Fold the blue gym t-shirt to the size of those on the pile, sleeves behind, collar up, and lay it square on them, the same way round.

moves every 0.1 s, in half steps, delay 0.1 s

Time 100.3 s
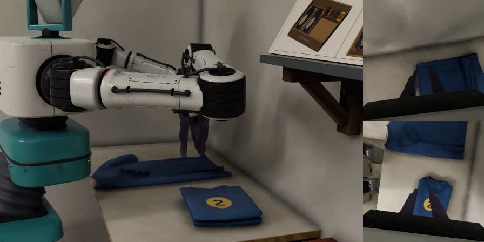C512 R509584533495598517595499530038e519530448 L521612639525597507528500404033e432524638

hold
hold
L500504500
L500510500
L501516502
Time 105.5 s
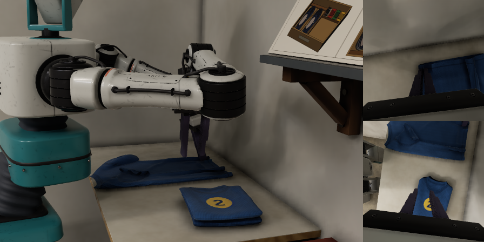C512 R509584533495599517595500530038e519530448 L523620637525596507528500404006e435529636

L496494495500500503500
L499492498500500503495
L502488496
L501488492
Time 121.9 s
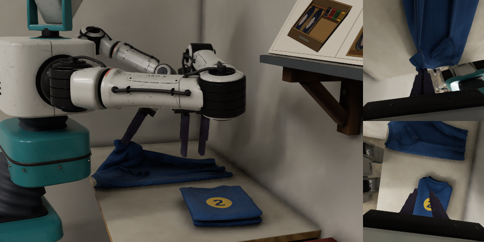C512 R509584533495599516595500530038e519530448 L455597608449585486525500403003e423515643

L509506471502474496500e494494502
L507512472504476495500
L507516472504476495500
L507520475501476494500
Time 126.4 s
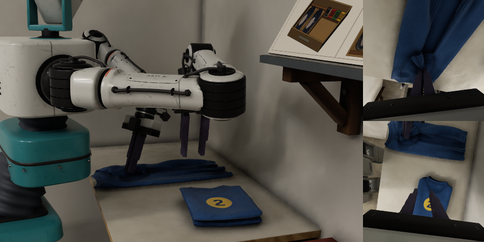C512 R509584533495599517595500530038e519530448 L461614583475593472574500433004e425518642

L507496492500500500512
L507496492
L508496494500500500503
L510494493
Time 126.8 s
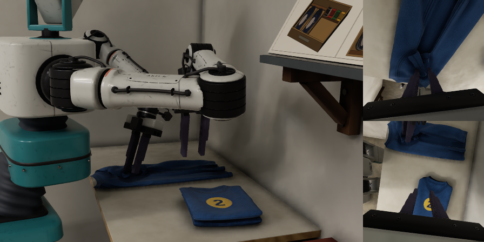C512 R509584533495599516595500530038e519530448 L463614581475593472574500433027e426518641

L508492491
L508492491
L508490491
L510486493
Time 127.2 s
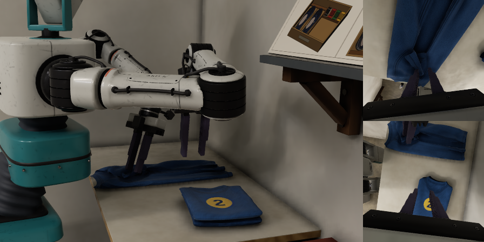C512 R509584533495599516595500530038e519530448 L465612580475593472574500433030e428517640

L511484495
L512484499502502499500e509482489
L511484505505506496503e506480491
L513484508506508495500
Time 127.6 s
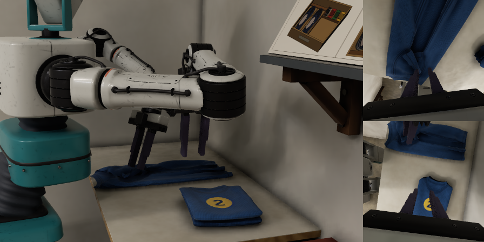C512 R509584533495599516595500530038e519530448 L467609579475593473574500433030e430515638

L514484509504506495500
L517482510504506495500
L515480511505508496500
L517480513505508496500
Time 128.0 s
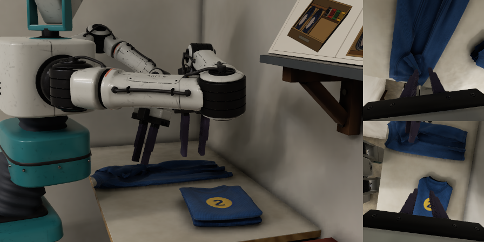C512 R509584533495599516595500530038e519530448 L470605581478595477570500429033e430512637

L519478516504508495503
L519476519504508495500
L517478520505506496500
L511488512503504498500
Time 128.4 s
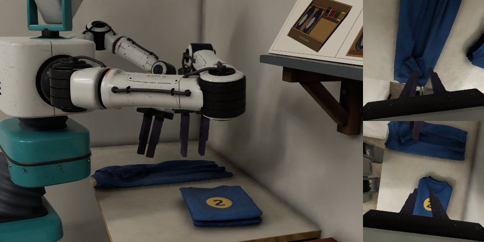C512 R509584533495599516595500530038e519530448 L474600584479596482566500425036e430510637

hold
hold
R501500504 L506498505500506497500
R503500508 L512498513500512497500
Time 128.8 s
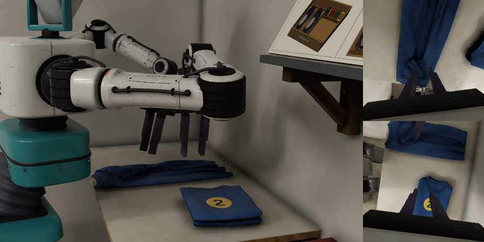C512 R509584533495599517595500530038e519530448 L476599586480597484564500423036e430509636

R503500510503500500500 L516498518500514497500
R503500510503500500503 L517498520500516497500
R504500509 L518498521501518494500e505498496
R504502512 L521498522501520494500e504494495
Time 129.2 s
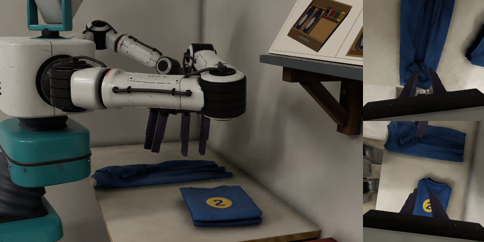C512 R510584535495598518595500530038e520530449 L479598589481597486556499417036e431510636

R505502516503500500500 L522498523501522494500e505502496
R506502518 L525498527501522494503e504508499
R507502517 L525498527501524494500e503502498
R506502518503500500500 L525498527502526493500e505502496
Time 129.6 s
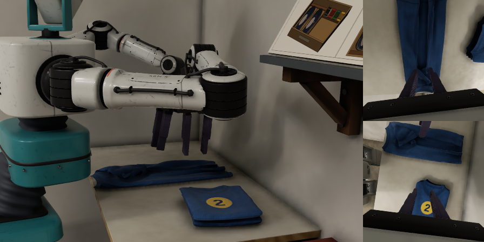C512 R511585538495598519595499530041e520530452 L484597594483598489541497409036e432510635

R508502521 L526498528502528493500
R509504523503500500500 L528500529501528492500
R509506526 L531500529501528492500
R510504527503500500500 L531498529501530492500
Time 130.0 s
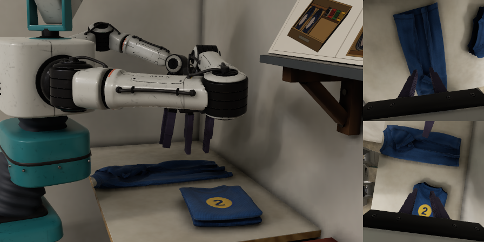C512 R513585543494598520595499530041e521531455 L490597601486599493521496402039e433511635

R513504528 L529498526501532492500
R511506529503498500500 L530500528501532492503
R512508531 L532500526501532492500
R514506532504500499500 L532500524501534492500e506502495
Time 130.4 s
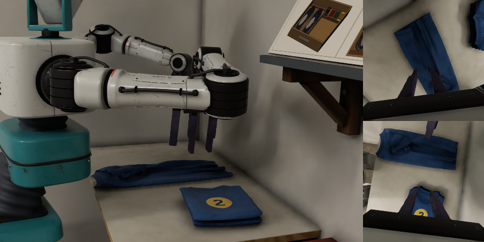C512 R515587549494597522595499530041e522532460 L496597607491600497497496400039e434513635

R513506535 L531500522503534490500e506500495
R513508535503500500500 L531500522503534490500e503502498
R515508534503500500500 L531500519501534492500
R515508534503500500500 L532500516501532494500
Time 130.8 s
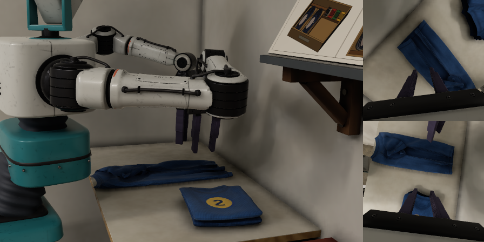C512 R518588557493597524595499531041e523533466 L503597612497600500471499404042e435514634

R514510537 L529502516502532496500
R516512538 L526504515500532497500
R516514538 L525506514499530498500
R518516539 L527506513500530500500
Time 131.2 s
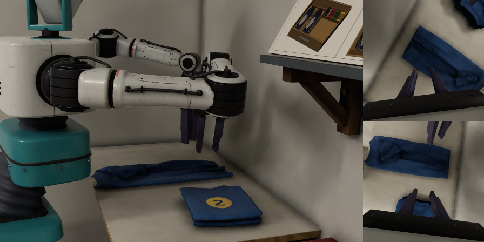C512 R521590565493597525595499531041e523534474 L510597616500600500448500415042e438517632

R518518539 L527510513500528500500
R518520539 L524512512502528499500
R520520540 L521512512502528499500
R518520541 L521512509502526499500
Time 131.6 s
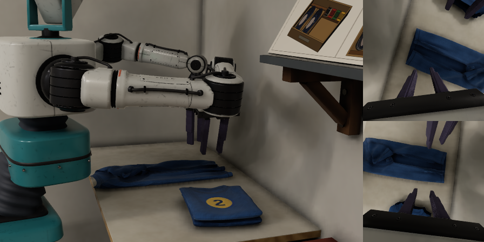C512 R525595573493597524595499531041e522536482 L515599618500600500430500429042e442521629

R518522539 L521512509500524500500
R517522537 L519514509500524500500
R516520535 L519512509500524497500
R516518535 L518512507500522497500
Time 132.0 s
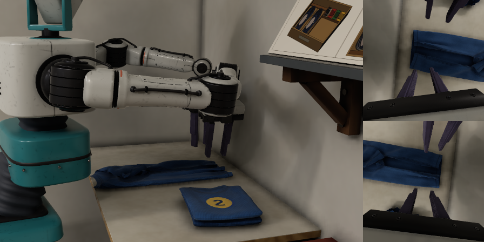C512 R529599582492597524595500531041e520538492 L520602621500600500417500444042e446524625

R516518533 L515512507500520500500
R515520531 L514512505500518500500
R514518529 L514512505502516499500
R513516528 L512510503502516499500
